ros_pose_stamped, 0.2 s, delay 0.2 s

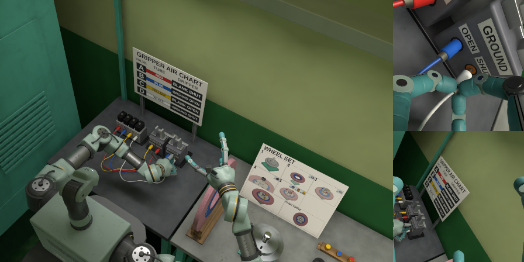R 433 -229 591, 66 75 -7, 75 -65 13, 142, tips 0 -82 147, 71 41 147, -71 41 147. L 637 44 52, 79 4 -61, 61 2 79, 6, tips 0 9 130, 11 -5 133, -11 -6 133. Base. Camera -306 -510 1637, 58 27 -77, 52 -85 9
right_pose: {position: {x: 0.4329, y: -0.2290, z: 0.5907}, orientation: {x: -0.645, y: -0.346, z: -0.638, w: 0.241}}
right_gripper: {position: 0.1421}
right_thumb: {thumb_x: 0.0000, thumb_y: -0.0819, thumb_z: 0.1467}
right_index: {index_x: 0.0707, index_y: 0.0408, index_z: 0.1467}
right_middle: {middle_x: -0.0707, middle_y: 0.0408, middle_z: 0.1467}
left_pose: {position: {x: 0.6374, y: 0.0437, z: 0.0519}, orientation: {x: 0.621, y: 0.647, z: 0.321, w: 0.305}}
left_gripper: {position: 0.0063}
left_thumb: {thumb_x: 0.0000, thumb_y: 0.0090, thumb_z: 0.1303}
left_index: {index_x: 0.0111, index_y: -0.0046, index_z: 0.1328}
left_middle: {middle_x: -0.0110, middle_y: -0.0059, middle_z: 0.1331}
base: {forward: 0.0000, left: 0.0000, turn_left: 0.000}

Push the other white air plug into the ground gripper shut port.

right_pose: {position: {x: 0.4328, y: -0.2291, z: 0.5907}, orientation: {x: -0.645, y: -0.346, z: -0.637, w: 0.240}}
right_thumb: {thumb_x: 0.0000, thumb_y: -0.0818, thumb_z: 0.1467}
left_pose: {position: {x: 0.6540, y: 0.0441, z: 0.0551}, orientation: {x: 0.620, y: 0.646, z: 0.322, w: 0.306}}
left_gripper: {position: 0.0000}
left_thumb: {thumb_x: 0.0000, thumb_y: 0.0051, thumb_z: 0.1290}
left_index: {index_x: 0.0001, index_y: 0.0004, index_z: 0.1258}
left_middle: {middle_x: -0.0005, middle_y: 0.0001, middle_z: 0.1261}
